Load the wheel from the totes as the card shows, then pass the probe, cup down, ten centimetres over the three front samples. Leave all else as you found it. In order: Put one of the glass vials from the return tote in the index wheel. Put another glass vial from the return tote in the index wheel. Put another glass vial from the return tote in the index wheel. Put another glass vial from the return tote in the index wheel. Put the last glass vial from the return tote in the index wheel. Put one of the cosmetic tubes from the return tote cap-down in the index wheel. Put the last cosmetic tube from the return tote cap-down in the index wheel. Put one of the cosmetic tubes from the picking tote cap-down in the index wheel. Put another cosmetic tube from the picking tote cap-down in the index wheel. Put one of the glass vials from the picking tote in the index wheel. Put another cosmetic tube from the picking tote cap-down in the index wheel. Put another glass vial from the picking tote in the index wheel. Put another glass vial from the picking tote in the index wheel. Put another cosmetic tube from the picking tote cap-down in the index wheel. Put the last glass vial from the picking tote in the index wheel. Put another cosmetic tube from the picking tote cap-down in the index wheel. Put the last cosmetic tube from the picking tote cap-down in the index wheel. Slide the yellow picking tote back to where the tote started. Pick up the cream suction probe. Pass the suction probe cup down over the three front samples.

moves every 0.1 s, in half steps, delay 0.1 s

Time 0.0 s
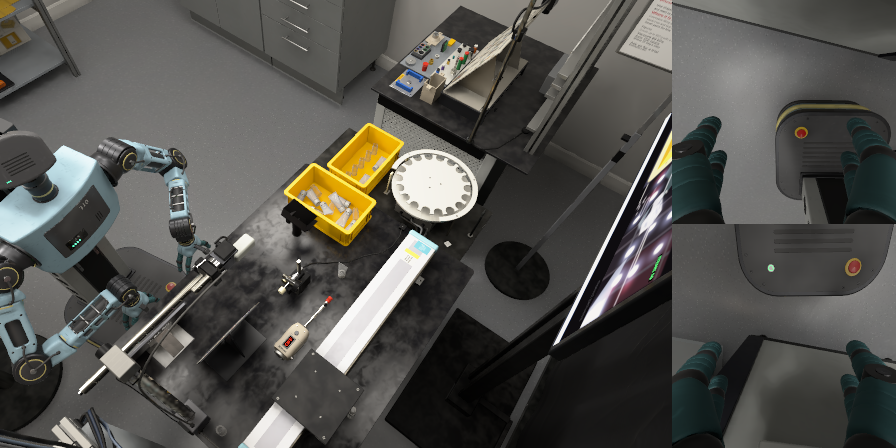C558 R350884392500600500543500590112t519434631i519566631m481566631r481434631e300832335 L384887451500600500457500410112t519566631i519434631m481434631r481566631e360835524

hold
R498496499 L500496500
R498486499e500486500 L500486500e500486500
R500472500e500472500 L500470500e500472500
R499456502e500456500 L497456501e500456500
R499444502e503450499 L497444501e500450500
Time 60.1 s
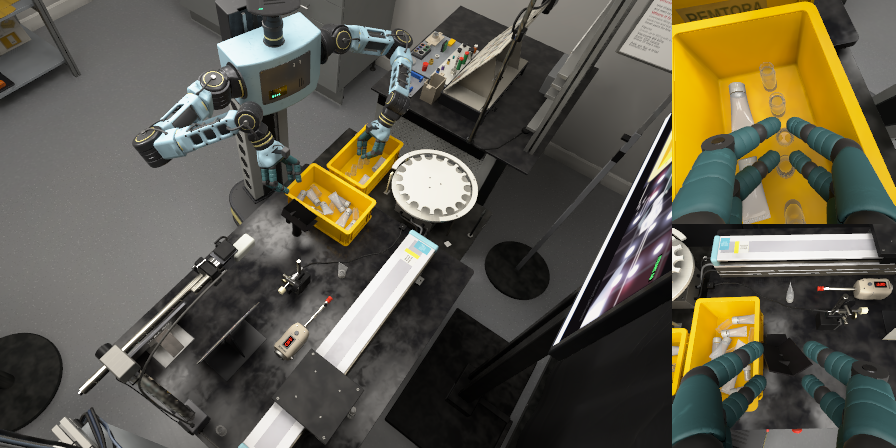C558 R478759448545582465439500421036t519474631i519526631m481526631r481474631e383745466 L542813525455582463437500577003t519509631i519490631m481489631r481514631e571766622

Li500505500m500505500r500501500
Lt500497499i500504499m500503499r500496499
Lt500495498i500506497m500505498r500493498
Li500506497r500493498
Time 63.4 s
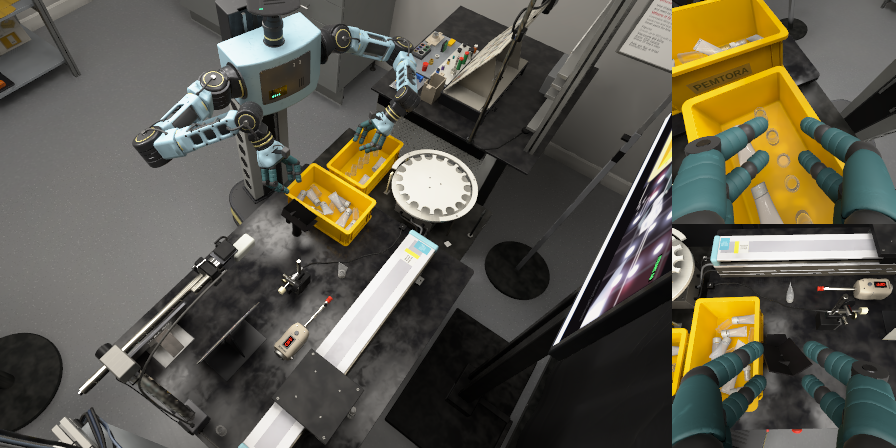C558 R478759448545582465439500421036t519474631i519526631m481526631r481474631e383745466 L538799523437571470457500590029t519523631i519478631m481477631r481522631e572770616

L496568503
L498566504500500500500
L499554502t500494500i500505500m500505500r500495500
L499532502
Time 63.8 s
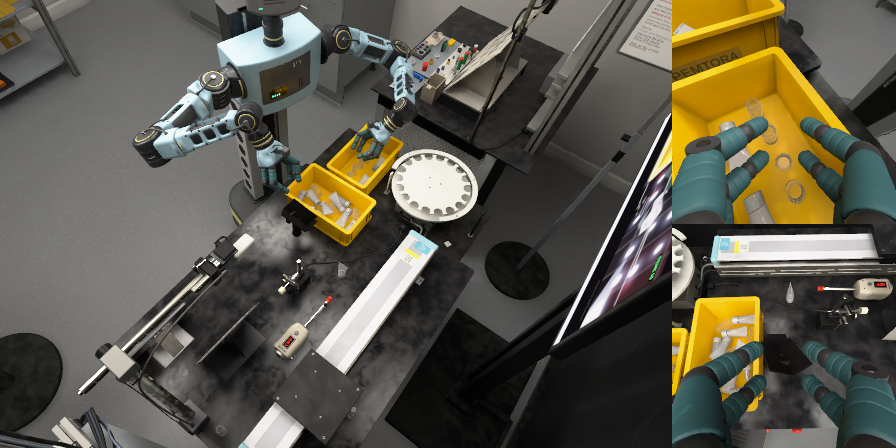C558 R478759448545582465439500421036t519474631i519526631m481526631r481474631e383745466 L538810523435570471459500591029t519522631i519478631m481478631r481522631e571774615

Lt500494500i500505500m500505500r500495500
Lt500494500i500505500m500505500r500495500
L499500502t500494500i500505500m500505500r500495500
Lt500494500i500505500m500505500r500495500
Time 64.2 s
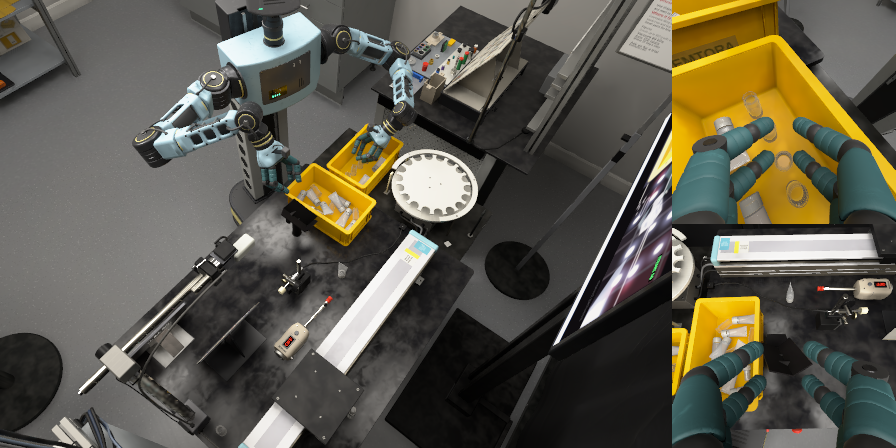C558 R478759448545582465439500421036t519474631i519526631m481526631r481474631e383745466 L538813523435570471459500591015t519514631i519484631m481484631r481516631e570775616

Lt500494500i500505500m500505500r500495500
Lt500494500i500505500m500505500r500495500
Lt500494500i500505500m500500499r500499500
Li500505500m500500499
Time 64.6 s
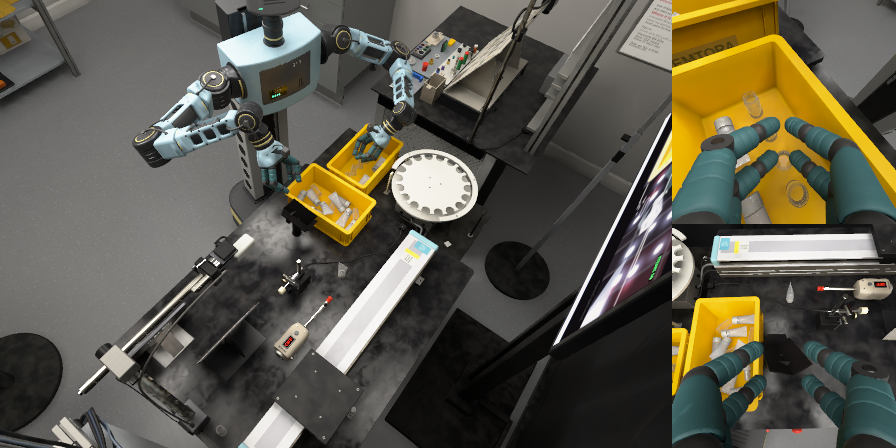C558 R478759448545582465439500421036t519474631i519526631m481526631r481474631e383745466 L538813523435571471459500591002t519507631i519489631m481487632r481513632e570775616

Li500505500r500500499
Lt500498499i500503499m500504499r500495498
Lt500496497i500505497m500507498r500492497
Lt500496498
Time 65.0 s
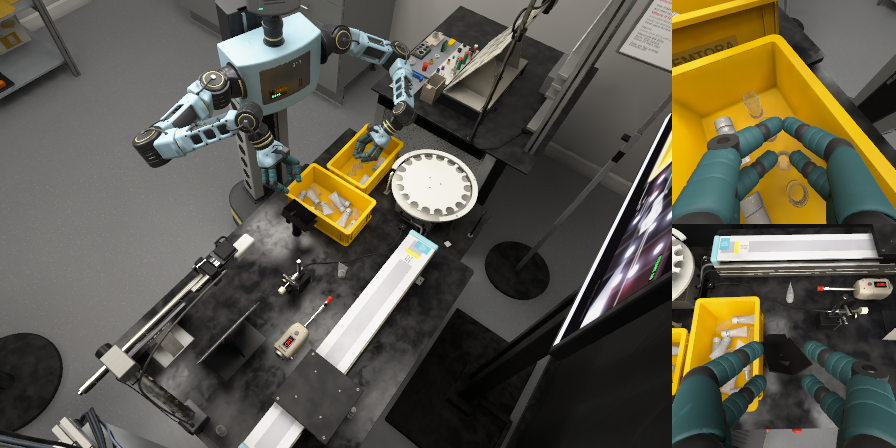C558 R478759448545582465439500421036t519474631i519526631m481526631r481474631e383745466 L538813523435571471459500591000t519505632i519492632m481487631r481513631e570775615

Lr500493498
hold
Lr500496499
Lt500502500i500500499m500499500r500501500
Lt500511500i500492500m500491501r500510501
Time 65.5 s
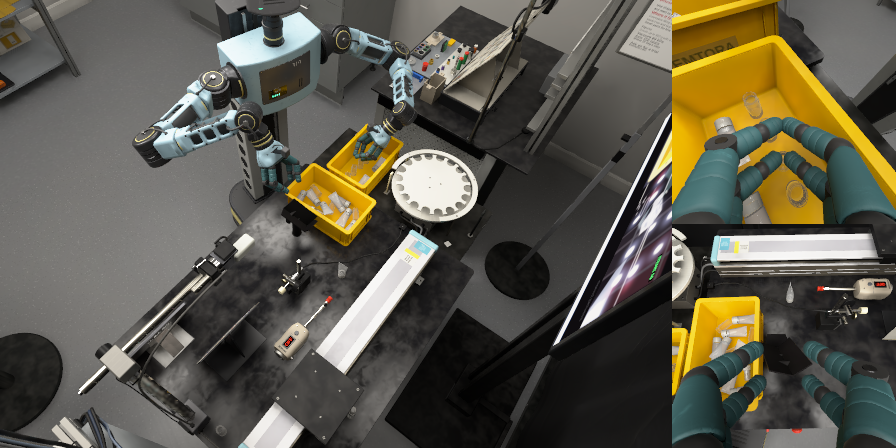C558 R478759448545582465439500421036t519474631i519526631m481526631r481474631e383745466 L538813523436571471459500591000t519504631i519492631m481491630r481507630e570775615

Lt500517500i500487500m500487501r500515501
Lt500515500i500487501m500486502r500515502
Lm500491501r500513501
Lt500504500m500496501r500509501
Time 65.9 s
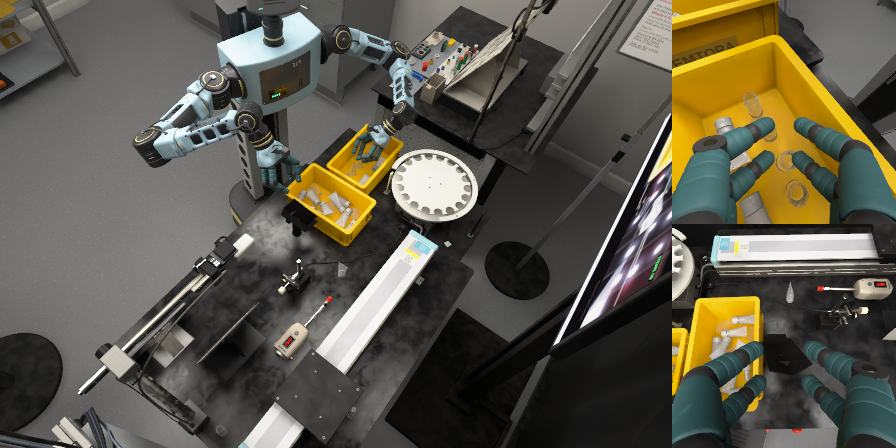C558 R478759448545582465439500421036t519474631i519526631m481526631r481474631e383745466 L538813523436571471459500591021t519519631i519482631m481481631r481518630e570775615

Li500498500m500499500r500507500
L499496502r500504500
L499480502r500501500
L499462502r500497500
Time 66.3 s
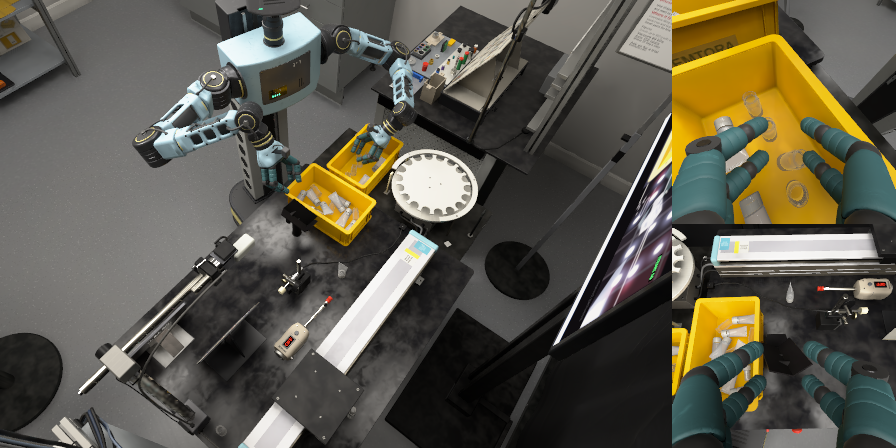C558 R478759448545582465439500421036t519474631i519526631m481526631r481474631e383745466 L538813523435571471459500591029t519523631i519477631m481477631r481528631e570775616

L499440502r500495500
L499430502
L499432502
L497442501
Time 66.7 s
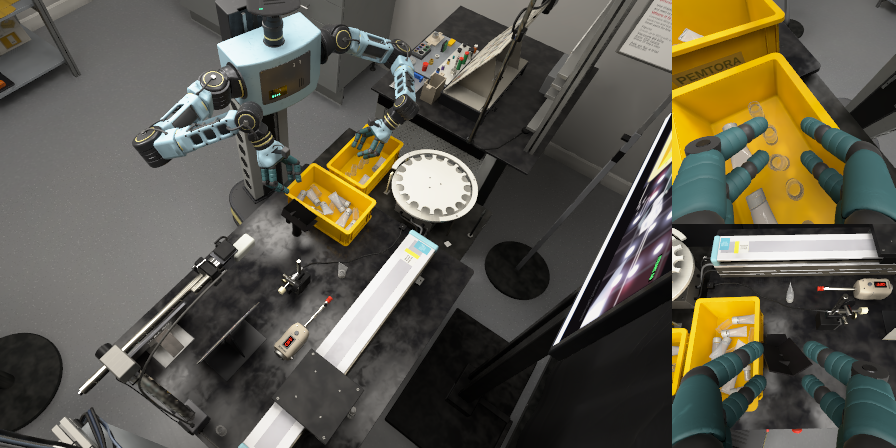C558 R478759448545582465439500421036t519474631i519526631m481526631r481474631e383745466 L538804523436571471458500591029t519523631i519477631m481477631r481524631e571772615

L497464501
L499482502
hold
L499498502
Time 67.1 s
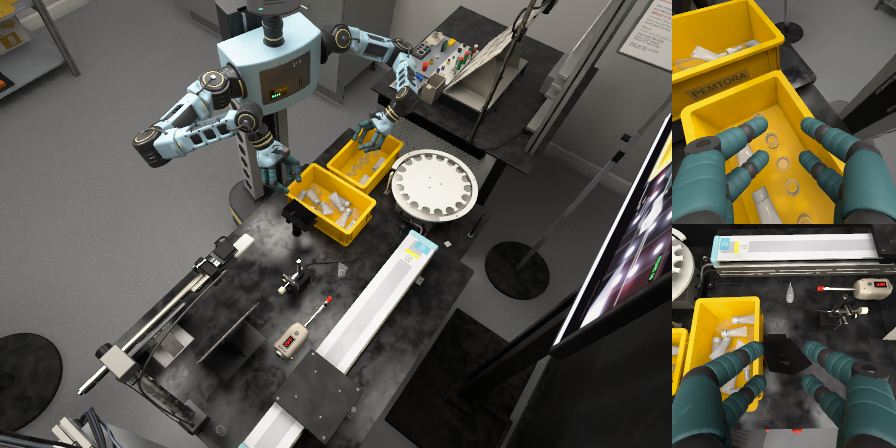C558 R478759448545582465439500421036t519474631i519526631m481526631r481474631e383745466 L538797523436571471459500591029t519523631i519477631m481477631r481523631e572771614

hold
L497502501
L497518501
L497534501
L497542501
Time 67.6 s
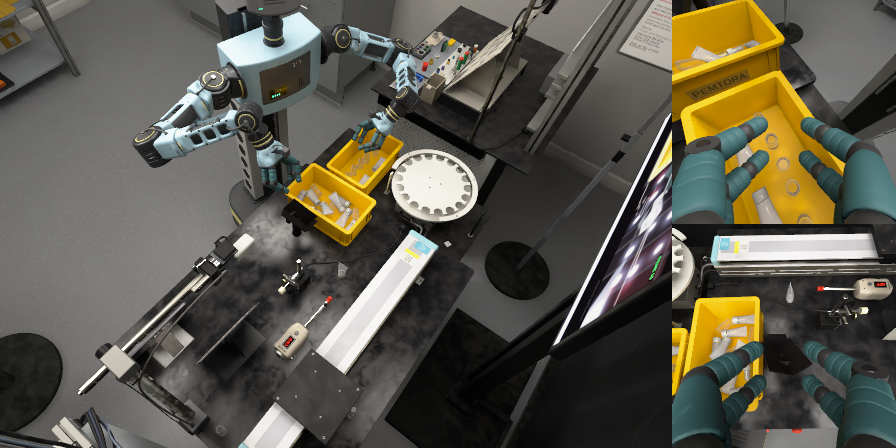C558 R478759448545582465439500421036t519474631i519526631m481526631r481474631e383745466 L538797523435571471459500591029t519523631i519477631m481477631r481523631e572771614

L499542502
L500544500
L499548502
L499548502
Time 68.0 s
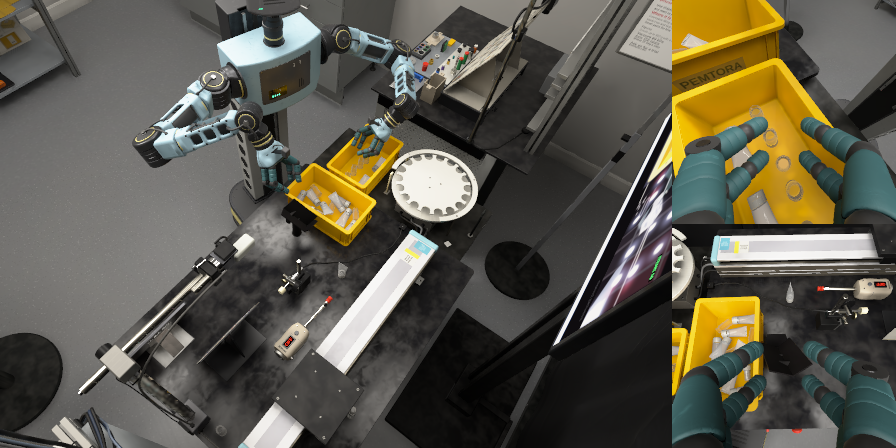C558 R478759448545582465439500421036t519474631i519526631m481526631r481474631e383745466 L537805523435570471459500591029t519523631i519477631m481477631r481523631e571773615

L499540502
L499526502
hold
hold
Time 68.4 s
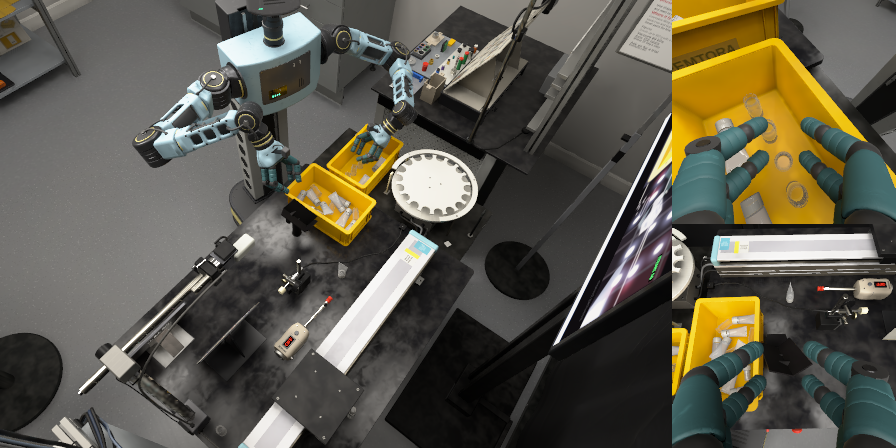C558 R478759448545582465439500421036t519474631i519526631m481526631r481474631e383745466 L537812523435570471459500591029t519523631i519477631m481477631r481523631e570775615

L499500502t500495500i500505500m500505500r500495500
hold
Lt500495500i500505500m500505500r500495500
Lt500495500i500505500m500505500r500495500
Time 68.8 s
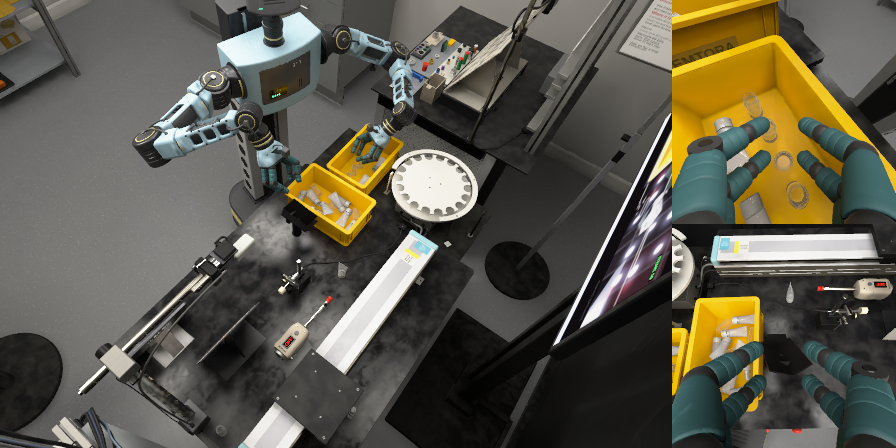C558 R478759448545582465439500421036t519474631i519526631m481526631r481474631e383745466 L537813523435571471459500591023t519519631i519480631m481480631r481520631e570775615

Lt500495500i500505500m500505500r500495500
Lt500495500i500505500m500505500r500495500
Lt500495500i500505500m500505500r500495500
Lt500495500i500505500m500505500r500495500
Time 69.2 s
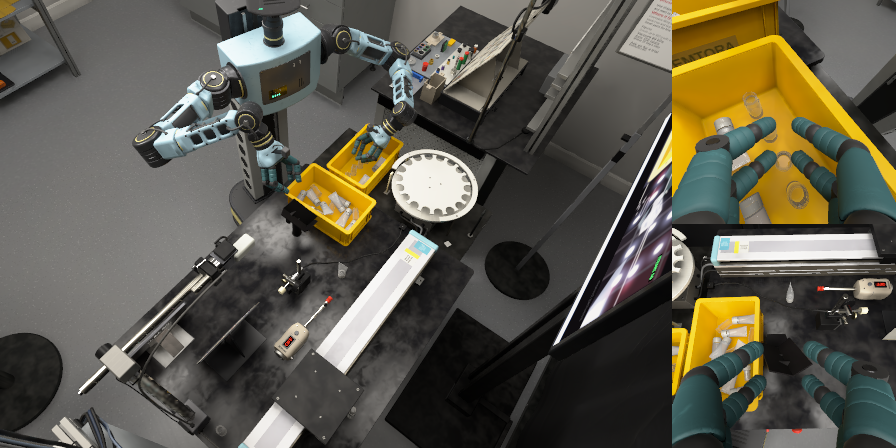C558 R478759448545582465439500421036t519474631i519526631m481526631r481474631e383745466 L537813523435571471459500591011t519513631i519486631m481486631r481514631e570775615

Lt500495500i500505500m500501500r500499500
Lt500495500i500505500
Lt500495500i500505500m500500499r500500499
Lt500499499i500502499m500505498r500496498
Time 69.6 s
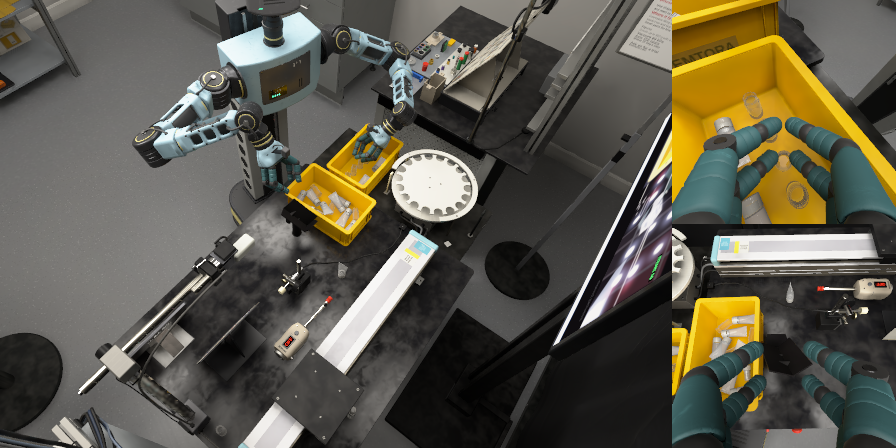C558 R478759448545582465439500421036t519474631i519526631m481526631r481474631e383745466 L537813523435571471459500591000t519508631i519491631m481487632r481513632e570775615

Lt500497498i500506497m500510497r500490497
Lt500496498i500507496m500511497r500490497
Lt500496498i500507497m500509497r500491497
Lt500498499i500503498m500503499r500497499
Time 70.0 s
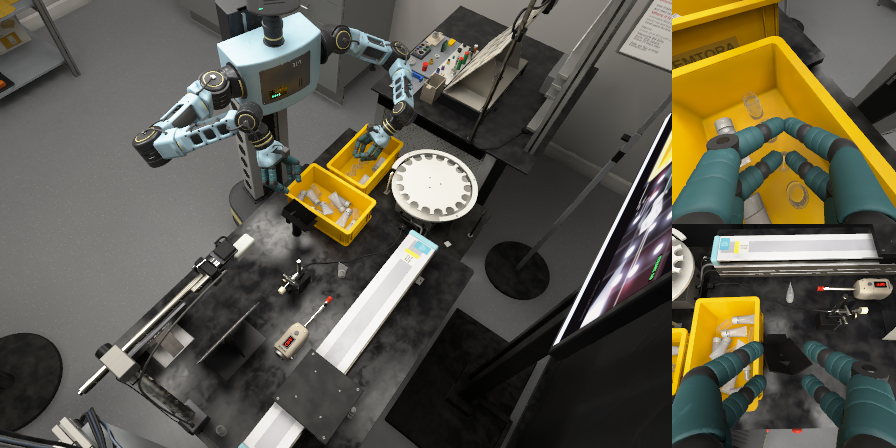C558 R478759448545582465439500421036t519474631i519526631m481526631r481474631e383745466 L537812523435571471459500591000t519506631i519494630m481493630r481508630e570775615

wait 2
Lt500500499i500502499m500500499r500499500
Lt500507501i500495501m500494501r500506501
Lt500514501i500487501m500487501r500513501
Lt500515501i500485501m500485502r500515502
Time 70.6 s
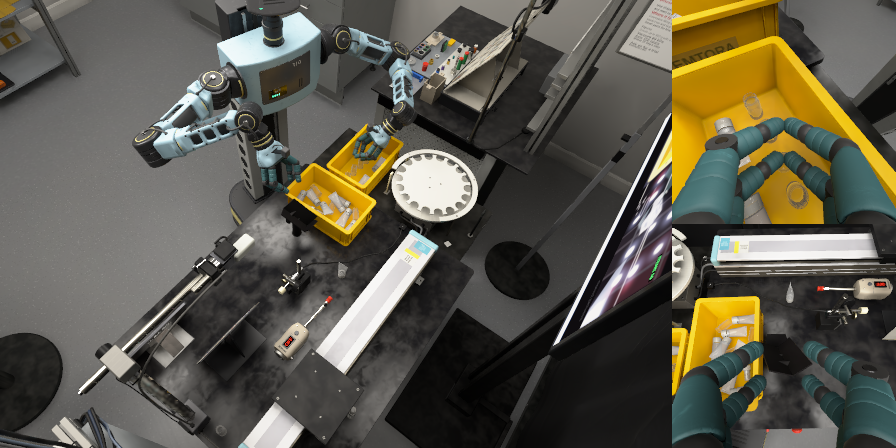C558 R478759448545582465439500421036t519474631i519526631m481526631r481474631e383745466 L537813523436571471459500591000t519508630i519492630m481492629r481508630e570775615

Lm500487501r500515501
Lm500493500r500511501
Lm500497500r500508500
hold
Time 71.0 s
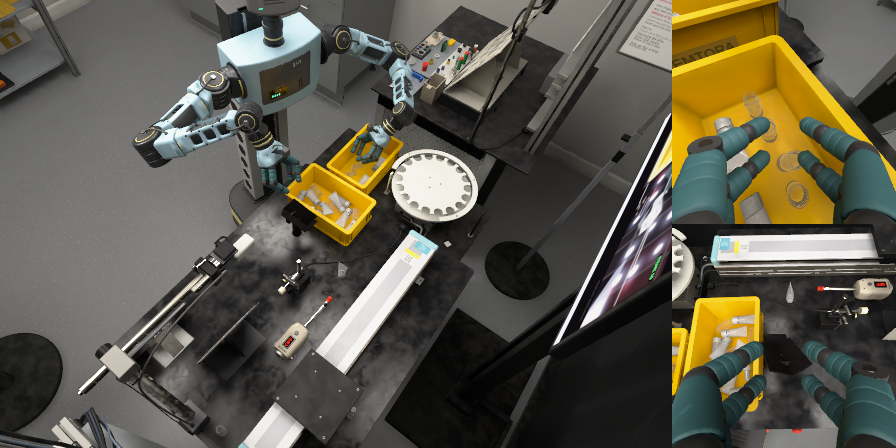C558 R478759448545582465439500421036t519474631i519526631m481526631r481474631e383745466 L537813523435571471459500591028t519522631i519478631m481477631r481524631e570775615

L499490502
L499472502r500499500
L499450502r500496500
L499432502r500495500
